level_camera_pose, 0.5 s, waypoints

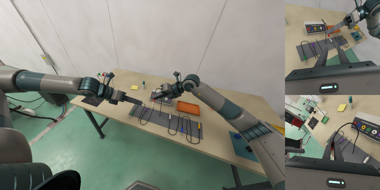R 85 447 486, -59 72 38, 81 55 22, 12. L -29 398 391, 75 61 25, 60 -48 -64, 40. Camera 662, 0 66 75, 100 0 0
R521612372441572538581555522012 L493600348575561525560452436040

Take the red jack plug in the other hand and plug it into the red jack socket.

R518614379443568546572516567000
